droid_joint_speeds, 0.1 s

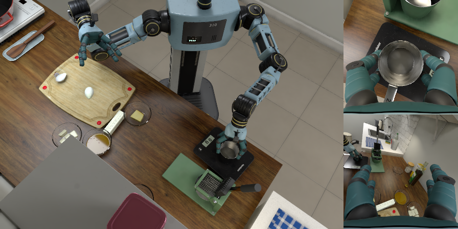R joints 15 62 61 116 94 -91 66, 383 -446 1231, 93 30 -20, 36 -86 36, 112, tips 19 -66 131, 19 66 131, -19 66 131, -19 -66 131. L joints 82 12 -67 63 -119 77 -67, 666 23 926, 46 -20 -87, -41 -91 0, 66, tips 19 41 131, 19 -41 131, -19 -41 131, -19 39 131. Torso joints 590. Camera 1108 -318 2084, -48 10 -87, 13 99 4

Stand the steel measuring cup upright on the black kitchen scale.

[0.00, 0.00, 0.00, 0.00, 0.00, 0.00, 0.00, 0.00, 0.000, 0.000, 0.000, 0.000, 0.000, 0.000, 0.000, 0.000, 0.000, 0.000, 0.000, 0.000, -0.03, -0.01, -0.02, -0.01, -0.02, -0.04, 0.00, 0.54, 0.001, 0.014, 0.003, 0.000, -0.020, 0.006, 0.000, -0.022, 0.006, 0.000, 0.011, 0.006, 0.000]
